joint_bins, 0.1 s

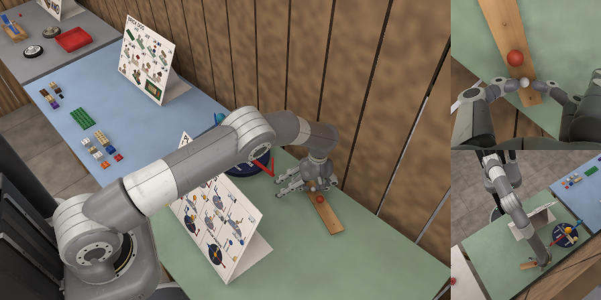R joints -8 75 15 61 -34 53 -148, 716 192 780, -1 0 -100, -94 34 1, 20, tips 0 -23 158, 30 124 157, 0 20 160, -30 125 157. Torso joints 860. Base. Camera 267 -456 1881, 15 65 -75, 94 -32 -9

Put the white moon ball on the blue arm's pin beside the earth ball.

128 128 128 128 128 128 128 21 128 129 128 128 128 128 128 126 128 128 128 128 128 128 128 128
